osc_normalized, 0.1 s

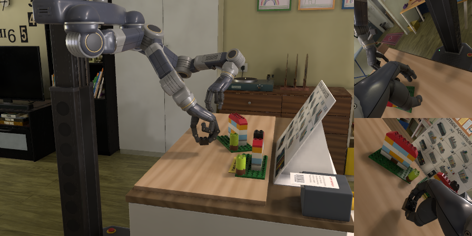R 467 -95 77, 0 0 -100, 92 40 0, 27, tips 15 25 124, 24 67 125, 6 67 125, -10 40 60, -21 40 55. L 454 200 128, 0 -1 -100, 52 85 0, 44, tips 15 -17 124, 24 -75 126, 6 -76 126, -10 -41 65, -21 -40 59. Base. Camera 716 -1287 456, -27 93 -24, 96 28 -1

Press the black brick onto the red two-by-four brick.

[0.066, 0.097, 0.063, 0.000, 0.003, 0.008, 0.75, 0.000, 0.000, 0.000, 0.000, 0.000, 0.000, 0.000, 0.000, 0.000, 0.000, 0.006, -0.011, -0.002, 0.006, -0.008, -0.059, 0.050, -0.020, -0.001, -0.008, 0.087, 0.10, 0.000, 0.000, 0.000, 0.000, 0.000, 0.000, 0.000, 0.000, 0.000, 0.000, -0.002, 0.007, -0.003, 0.007, 0.005, 0.000, 0.000, 0.000]
